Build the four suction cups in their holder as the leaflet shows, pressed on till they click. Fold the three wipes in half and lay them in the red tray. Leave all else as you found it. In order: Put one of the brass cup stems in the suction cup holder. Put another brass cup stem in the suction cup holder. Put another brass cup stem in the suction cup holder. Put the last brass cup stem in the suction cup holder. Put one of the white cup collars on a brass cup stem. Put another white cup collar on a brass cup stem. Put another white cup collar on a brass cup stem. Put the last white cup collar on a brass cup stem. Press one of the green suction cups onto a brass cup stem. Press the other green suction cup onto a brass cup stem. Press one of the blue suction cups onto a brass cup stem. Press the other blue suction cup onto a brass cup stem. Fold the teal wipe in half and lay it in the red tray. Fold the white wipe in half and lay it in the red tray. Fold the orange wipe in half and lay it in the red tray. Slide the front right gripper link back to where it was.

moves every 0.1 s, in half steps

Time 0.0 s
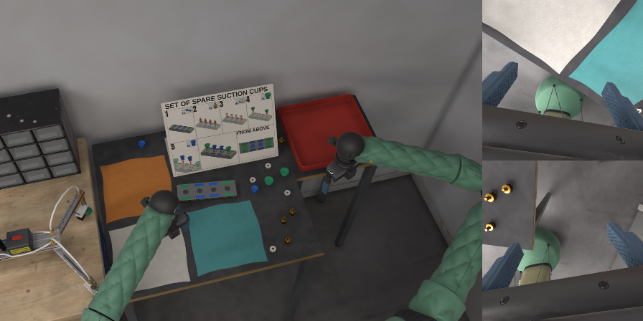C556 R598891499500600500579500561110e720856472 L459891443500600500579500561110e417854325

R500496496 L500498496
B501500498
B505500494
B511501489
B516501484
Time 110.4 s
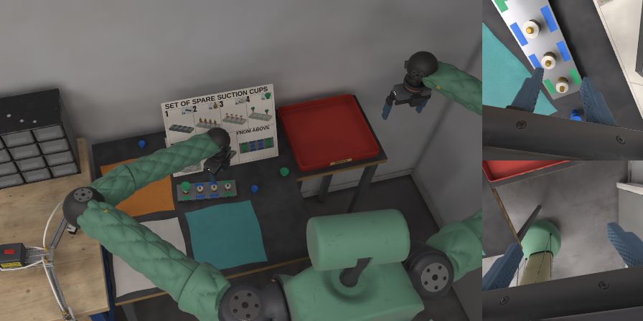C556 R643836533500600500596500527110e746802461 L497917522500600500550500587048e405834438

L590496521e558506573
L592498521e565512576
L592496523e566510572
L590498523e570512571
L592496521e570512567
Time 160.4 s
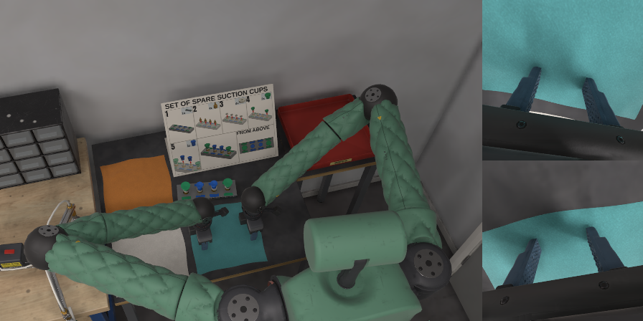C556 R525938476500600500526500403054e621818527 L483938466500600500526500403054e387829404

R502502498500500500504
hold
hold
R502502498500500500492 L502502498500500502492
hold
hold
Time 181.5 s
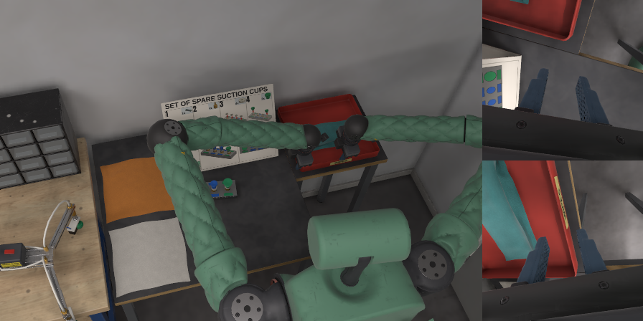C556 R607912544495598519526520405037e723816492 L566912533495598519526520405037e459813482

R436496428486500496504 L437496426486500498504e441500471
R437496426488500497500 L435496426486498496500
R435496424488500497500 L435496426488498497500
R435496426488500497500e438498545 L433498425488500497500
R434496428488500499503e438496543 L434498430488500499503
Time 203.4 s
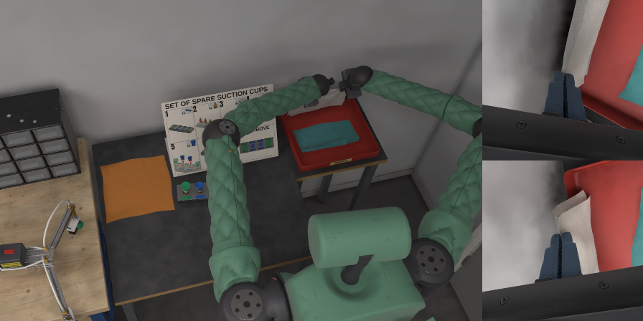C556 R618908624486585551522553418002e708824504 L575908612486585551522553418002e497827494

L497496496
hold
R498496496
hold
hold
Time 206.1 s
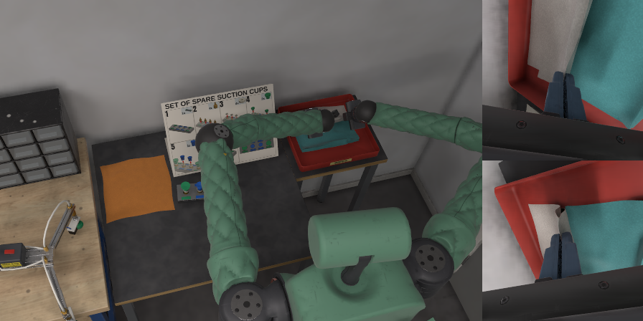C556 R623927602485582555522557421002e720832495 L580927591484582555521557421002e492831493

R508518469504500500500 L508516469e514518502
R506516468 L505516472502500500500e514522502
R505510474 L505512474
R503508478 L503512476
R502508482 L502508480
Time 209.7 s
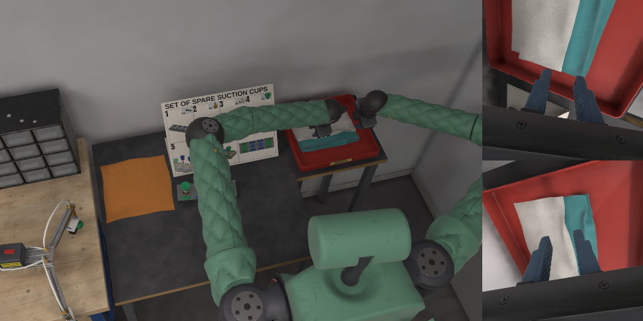C556 R628911583491594533525534409029e728823488 L586911572491594533525534409030e485822492

hold
hold
R495496487498502498503 L495496487498500498500
R491494477496502498506 L493494477494500497505
R484494464492500497500 L486494466490500497500
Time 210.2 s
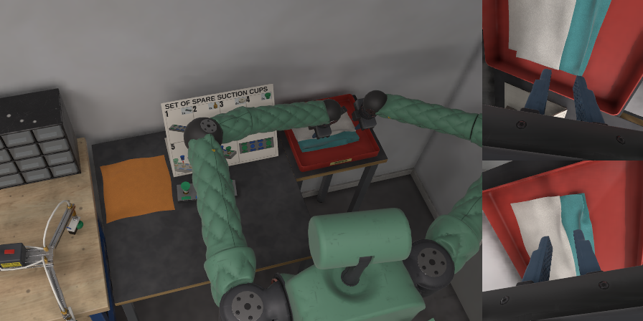C556 R627911581492595532525533409029e728823488 L585911570492595531525533409033e483822491

R483494454488500497512 L485494454488500497507
R481492443486500496500 L481494441486500496500e478510495
R476492431484500496509 L478492431484500496507e473504493
R471490420480500496500 L473492422480500496500e465510490
R466492411477500493505 L468492414477500493506e455518486
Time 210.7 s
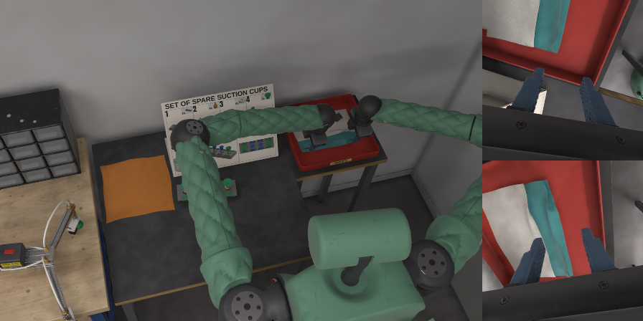C556 R622910565495598518525519405049e727821488 L580910554495598518526519405047e473821488

R458488416479500493500 L460490415479500493500
R449492419480500496504 L453492420480500496503
R442494427484500496500 L444494427482500496500
R435492438486500496500e453492543 L437494438486500496500e439510470
R423492450490500497500 L426496449490500497500e435502468
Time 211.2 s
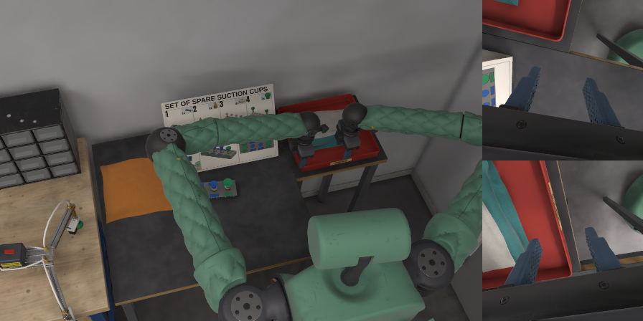C556 R608909545500600503526503403058e720819495 L567908534500600503526503404056e455822481

R416494460 L418496458494500499500
R410498465498500500500 L410496465
R407498469 L407498469
R405496472e417500552 L405498472e431504455
R407498473e415498550 L407498473e433500452
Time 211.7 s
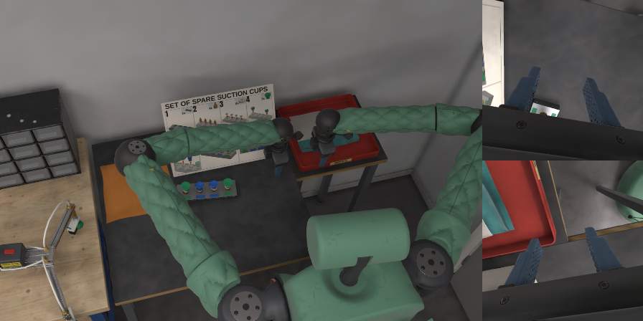C556 R585908537500600500526500403058e702817507 L543908525500600500526500404056e434821469

R407498473e414502548 L409496473e438502450
R409498473e412506546 L409496473e440504446
R405496470e406506543 L407496473e435504442
R405496470e404506541 L405498472e439506438
R405496472e403508537 L405498472e443506439
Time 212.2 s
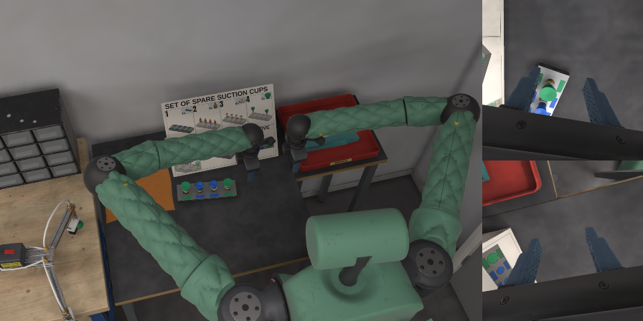C556 R560908530500600500526500403058e680816518 L519908519500600500526500404056e416820452

R406496474e403510533 L407498473e445506437
R407498473e402510530 L407496473e448506433
R409498473e400512524 L411496473e449506435
R407498473e401512522 L411498473e454506434
R407496473 L409498473e456508432
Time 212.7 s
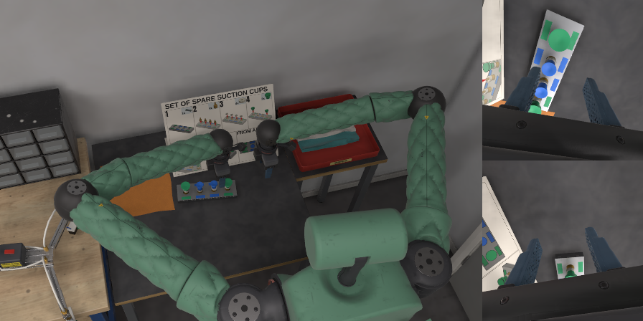C556 R535908523501600500526500403058e655817525 L494908512500600500526500404056e401820432

R409498473 L409498473e458508430
R409498473 L409496473e462508431
R411498473 L411496473e468506434
R411496473 L412496475e471504438
R409498473 L411498473
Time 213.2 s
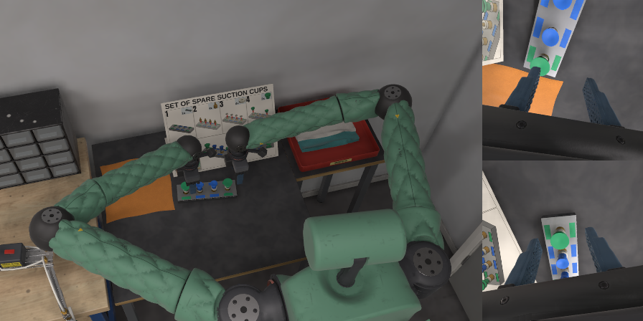C556 R509909516501600500526500403058e630818527 L469908505500600500526500404056e390821411

R408494475 L411496473
R409500473 L409500471
R408496475 L408496475
R411496473 L410496475e486504446
R412498475e404518480 L414496477e488502450
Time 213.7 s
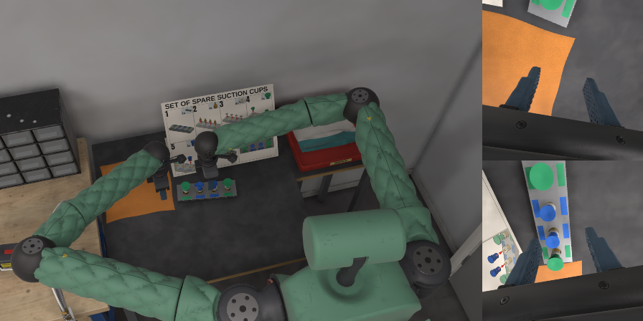C556 R484909509501600500526500403058e606821525 L444909498501600500526500404056e383823391

R411500483 L413496483e489508454
R416498494 L416500492e493508471
R419506504 L417506504e497510488
R421508519 L421506519e501508506
R425510535 L425510535e505508527
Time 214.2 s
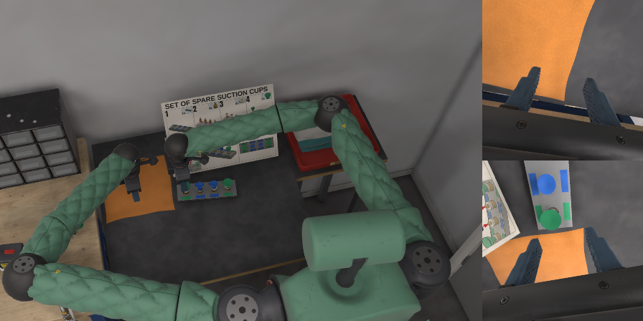C556 R461910509501600500526500403058e584824519 L421910498501600500526500403056e381824381

R430510548 L430510546e507504539
R433512556 L431512554
R435516557 L435514557
R448522546 L448522546
R462534534 L462534534
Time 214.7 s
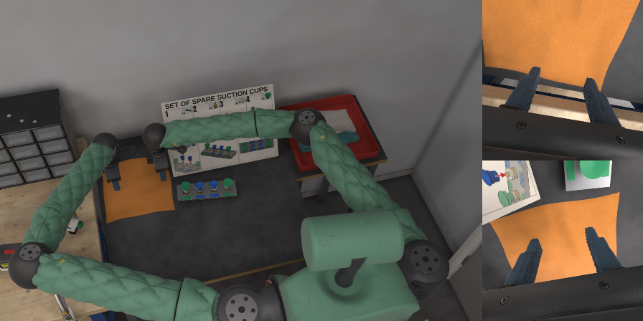C556 R443915523501600499526499403058e567832511 L403915511501600500526499403056e383825390

R479544520 L478542517
R493548511 L493548509e510518537
R502548502 L500548502
R504546500 L502544500
R504538498 L502538496
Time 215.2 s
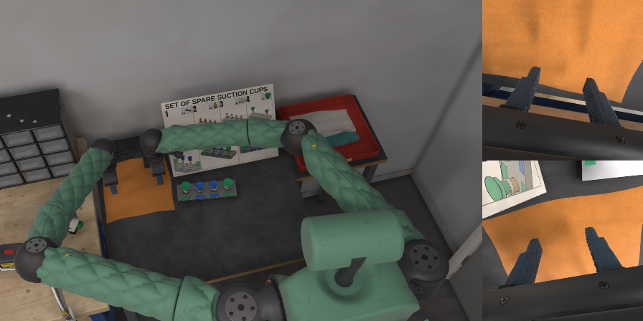C556 R439928526500600500526500403058e562840507 L399928514500600500526500404056e384829395

R502532498 L502530498
R502522498 L502522498
R502514498 L504514498
R502506498 L504506498
L502498498
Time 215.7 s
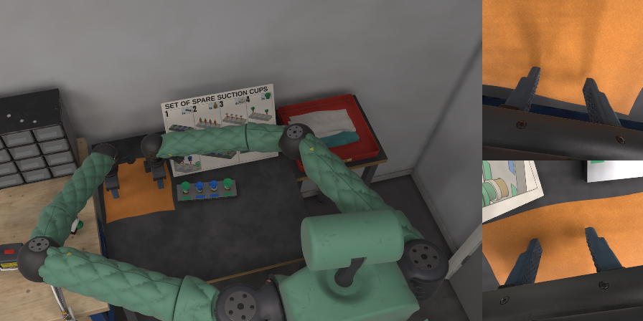C556 R439935526500600500526500403058e561844507 L399935514500600500526500404056e385832396

hold
hold
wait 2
R506496499 L504496498
L506496501
R506496499
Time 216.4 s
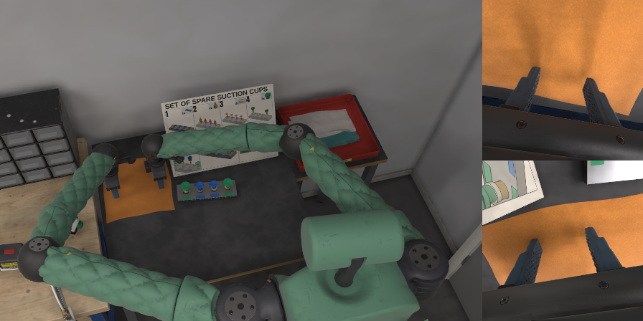C556 R440935526500600500526500403058e561844507 L400935515500600500526500404056e385832397

hold
hold
hold
R502500498 L502500498
R502504496 L502506498
R502506496 L502506498
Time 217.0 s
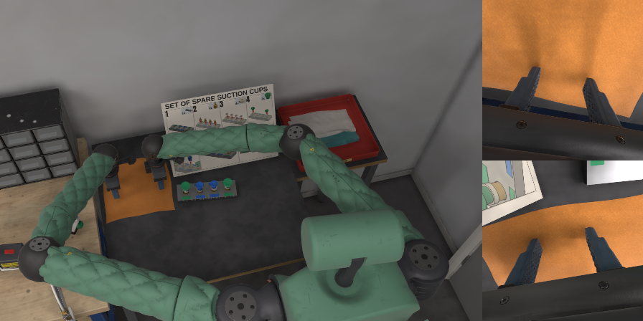C556 R440936526500600500526500403058e561844507 L399936515500600500526500404056e385832397

R502506496500498500500 L502504498
R504504497 L502502498
L504502498
R504498498
hold
R502496498
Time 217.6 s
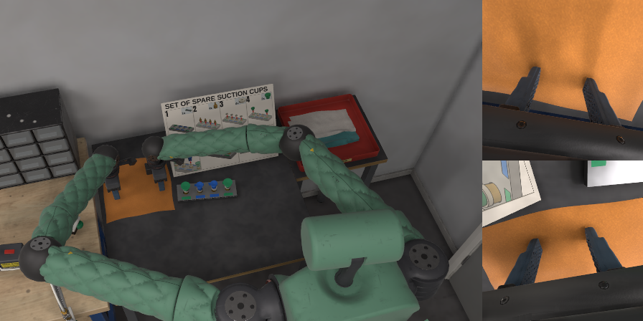C556 R440937525500600500527500404058e561845507 L400937515500600500526500404056e385833397

hold
R502496498
R502498498 L502498498
R502502498 L502502498
R502502498 L502502498
R504502498 L502502498
R504502498 L502502498
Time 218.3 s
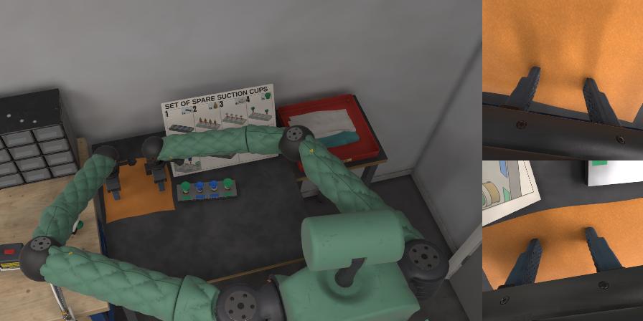C556 R440938525500600500527500404058e561846506 L400938515500600500526500404056e385833398

hold
R502504498
R502504498500500500494 L502504498500500500495
hold
R502502498 L502502498
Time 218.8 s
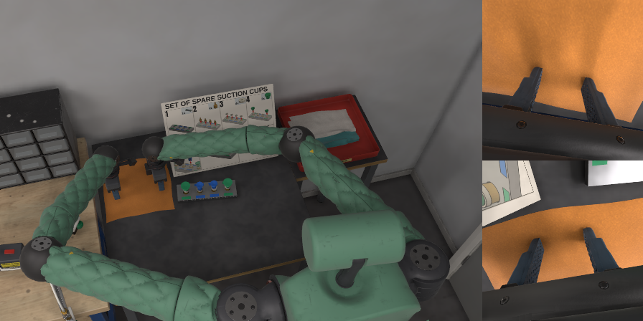C556 R440938525500600500527500404052e561846506 L400938515500600500526500404052e385833398

hold
R504502498500500500493 L502502498500500500492
hold
R504502498500500500493 L502502498500500500494
hold
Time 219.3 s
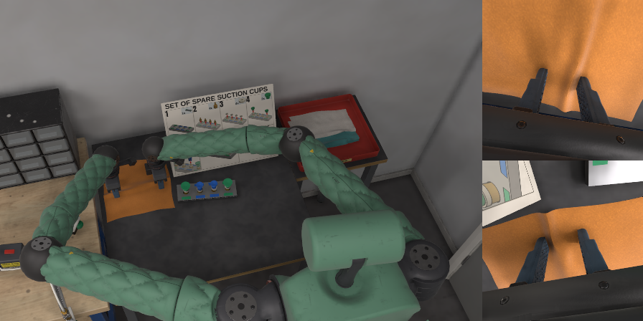C556 R440938525500600500527500404039e561846506 L400938515500600500526500404039e385833398

R504502497500500500493 L502502498500500500492
hold
R502502498500500500493 L502500498500500500493
hold
R504502498500500500493 L500502498500500500493
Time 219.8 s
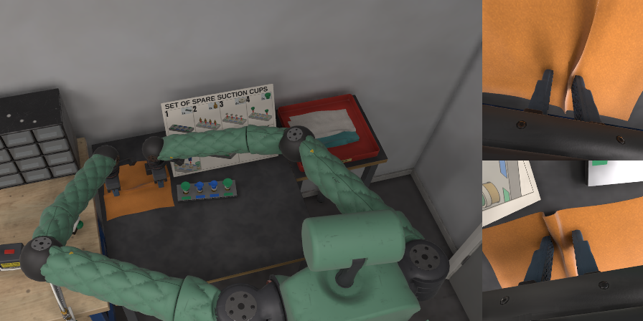C556 R440938525500600500526500404020e561846506 L400938515500600500526500404019e385833398

hold
R504502498500500500493 L502502496500500500493
hold
R502502498500500500495 L502502498500500502495
hold
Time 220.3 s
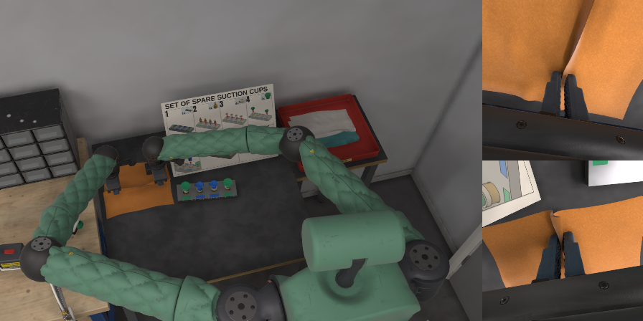C556 R440938525500600500526500404007e561846506 L400938515500600500526500404007e385833398

R504502497500500500495
hold
hold
L500500500
hold
hold
L502502500
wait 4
L500500500
R502504498
hold
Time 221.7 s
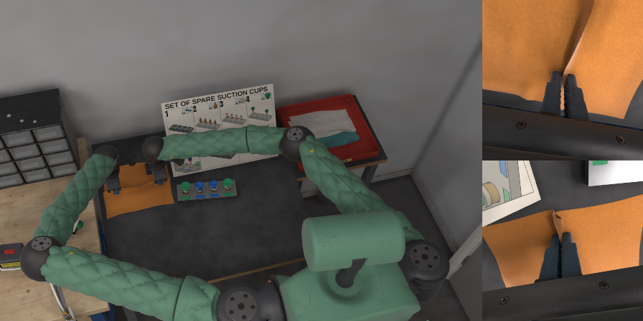C556 R440938525500600500526500404002e561846506 L400938515500600500526500403006e385833398

R504502498 L502502498500500500495
hold
L502502500
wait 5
L500500500
hold
R504504497
hold
hold
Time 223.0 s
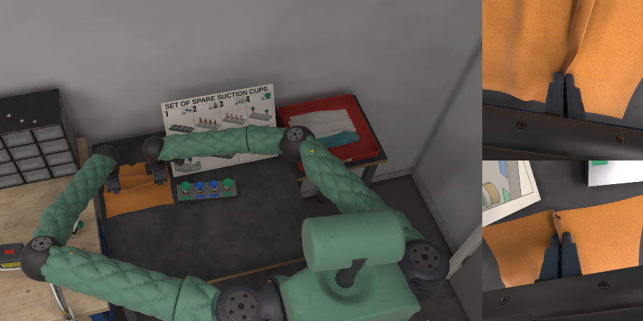C556 R440938525500600500526500404002e561846506 L400938515500600499526499403002e385833398

R504498498 L502494500
R504490498498500498500 L502488500
R504480497 L502478498
R504470497 L502468496
R504460497 L502460496
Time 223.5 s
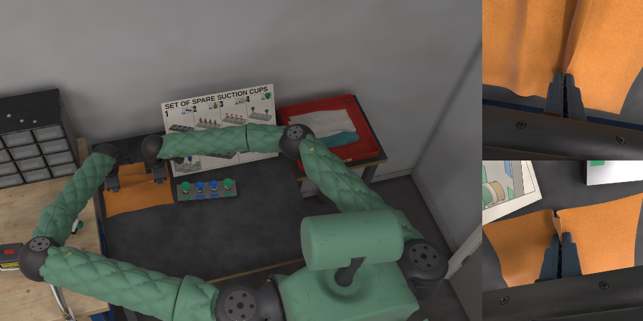C556 R440935525501600499526499404002e562844507 L399935515500600500526500403002e385832397

R502454498 L502454496
R502450498 L502450498
R502444500 L502444498
R502442500 L504442498e501486508
R504444498 L504442498502498500500e503482506
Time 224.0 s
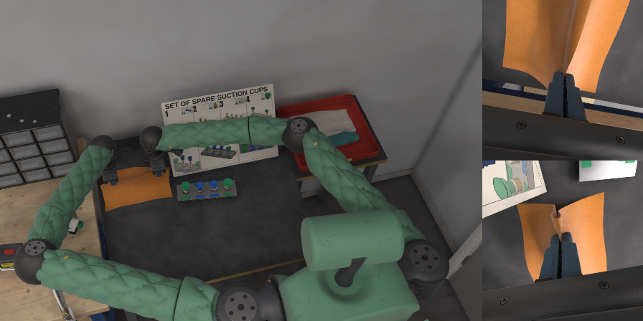C556 R440922525501600499526499404002e563837508 L400922515500600500526500403002e384829394

R504442497502500500500 L502442496
R503442494 L503442494500500500500
R503440490 L505440491
R506446487 L508446485
R508448481 L506448481
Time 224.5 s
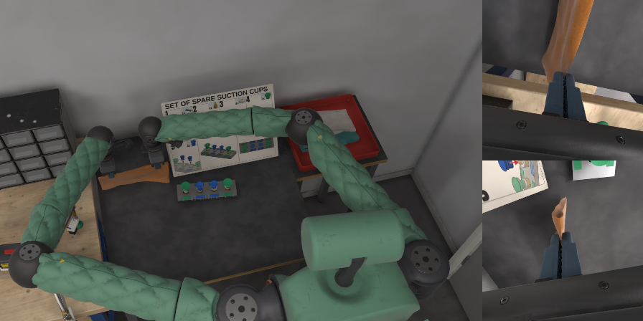C556 R440908524500600500526500404002e565828510 L400907513500600501527501404002e383824389

R509448477 L507448477
R509450473 L509450473
R509456475 L511454475e499490492
R509460477 L509458477e500490498
R509462479 L509462479e500492498
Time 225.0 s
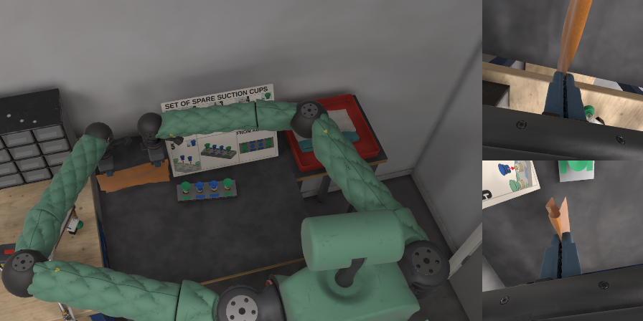C556 R442896518500600500526500404002e568821511 L402895507500600501527501404002e382821382

R506466481 L508468481
R506470485 L506470483
R506476487 L506474487
R505480489 L505478489
R505484491 L505484493
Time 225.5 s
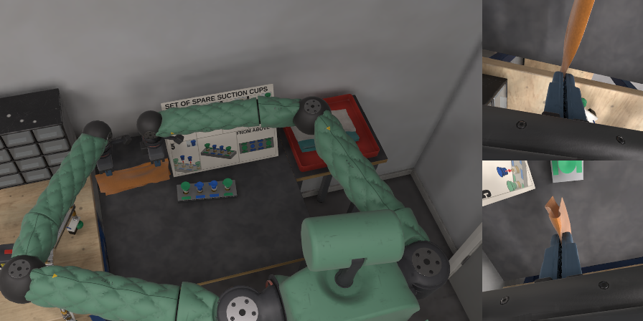C556 R443889514500600500526500404002e569817512 L403889503500600501527501404002e381820378

R505488493 L505488495
R504492497 L504492497
hold
hold
hold
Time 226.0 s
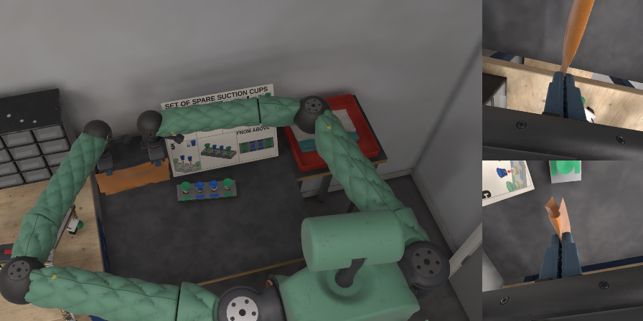C556 R443888513501600500526500404002e570816512 L403888503500600500527500404002e381820377

hold
hold
hold
hold
hold
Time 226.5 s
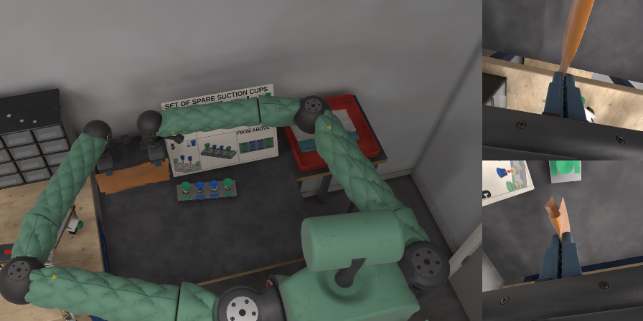C556 R443888513501600500526500404002e570816512 L403888503500600500527500404002e381820377

hold
hold
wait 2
R504496497 L504496497
R513496495 L513496495
R523496497 L521496494
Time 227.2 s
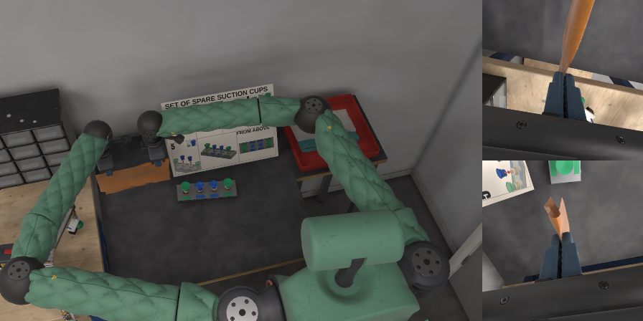C556 R444888513501600500526500404002e571816512 L404888502500600500527500404002e381820377

R533494496 L533494496
R543494493 L543494493
R553494492 L553496492
R564494490 L564496490e503498523
R574494489 L576494489e505492527
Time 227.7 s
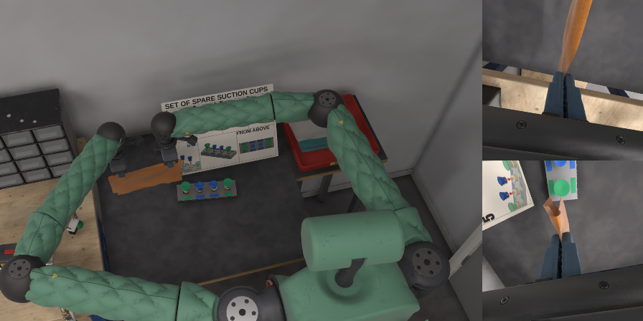C556 R456887512500600501526500404002e582814517 L415888501500600500527500404002e381820379

R582496488 L582492488
R592496487 L592494487
R598494488e576496521 L598494488
R600494490500500500500e580496520 L602496490
R597494496e575496515 L597496496500502500500
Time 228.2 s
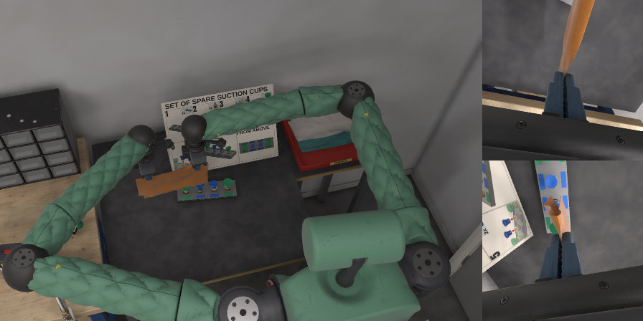C556 R477887509500600501526501404002e604810523 L437887498500600501527501404002e383818386

R596496504500500500500 L596496504502500500500
R600498508502500500500 L600498508502500500500e518490569
R599498514 L599498516502500500500
R600498520504500500500 L598498520504500500500
R598500524504500500500 L598500524506500501500
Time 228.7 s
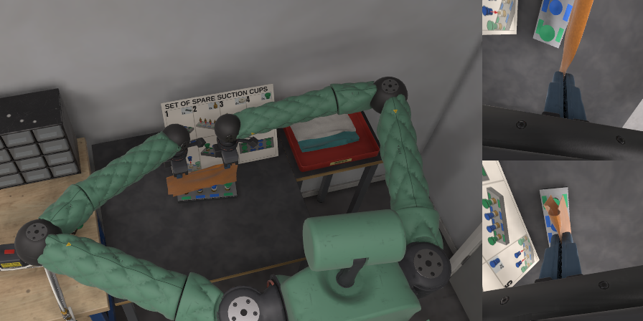C556 R505887512499600503527503404002e629809526 L465887502499600503527503404002e387815402

R598500526504500500500 L598500524e534492587
R596500526504500500500 L596498524504500500500
R596498526504500500500e584502492 L596498526506500501500
R598498526504500500500e590498487 L598500526506500501500
R598498524506500501500 L598498526506500503500
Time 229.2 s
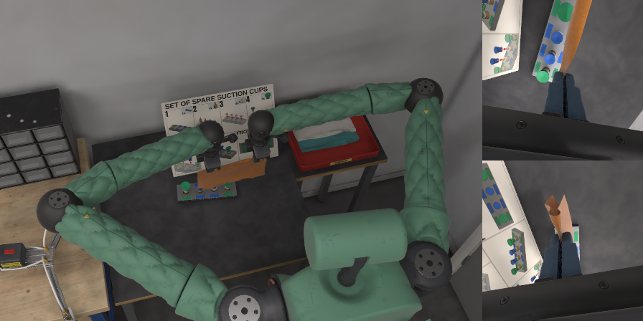C556 R530887520498600507526507404002e656807524 L490888509498600507527507404002e397812424

R596502524 L596500524e554500589
R594498526504500500500 L596500526504500500500e556496585
R596500526504500500500 L598500526506502501500e562500586
R598500526506500501500 L596500526506500501500e565504582
R596498526506500501500 L594498526506500501500e567500579
